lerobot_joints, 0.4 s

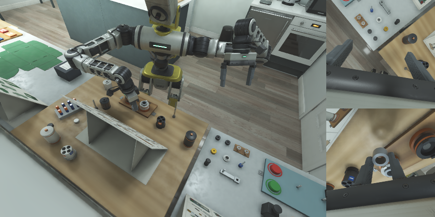R joints 82 35 -82 111 92 -88 -56, 378 -72 79, -8 16 -98, -75 -66 -4, 32. L joints 134 85 -89 127 -85 110 -121, 337 373 303, 45 16 -88, 34 -94 0, 110. Torso joints 379. Base. Camera 901 140 704, -65 -7 -75, -19 98 7
{"right_j1.pos": 82.0, "right_j2.pos": 35.1, "right_j3.pos": -82.4, "right_j4.pos": 111.1, "right_j5.pos": 91.7, "right_j6.pos": -87.6, "right_j7.pos": -55.9, "right_grip.pos": 29, "left_j1.pos": 134.0, "left_j2.pos": 84.9, "left_j3.pos": -88.9, "left_j4.pos": 126.9, "left_j5.pos": -85.1, "left_j6.pos": 109.6, "left_j7.pos": -120.8, "left_grip.pos": 100, "t1.pos": 379.2, "forward.pos": 0.0, "left.pos": 0.0, "turn_left.pos": 0.0}

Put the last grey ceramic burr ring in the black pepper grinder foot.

{"right_j1.pos": 82.9, "right_j2.pos": 49.0, "right_j3.pos": -79.9, "right_j4.pos": 129.3, "right_j5.pos": 97.4, "right_j6.pos": -88.7, "right_j7.pos": -68.7, "right_grip.pos": 23, "left_j1.pos": 134.0, "left_j2.pos": 84.8, "left_j3.pos": -88.9, "left_j4.pos": 126.7, "left_j5.pos": -85.1, "left_j6.pos": 109.6, "left_j7.pos": -120.8, "left_grip.pos": 100, "t1.pos": 378.5, "forward.pos": 0.0, "left.pos": 0.0, "turn_left.pos": 0.0}
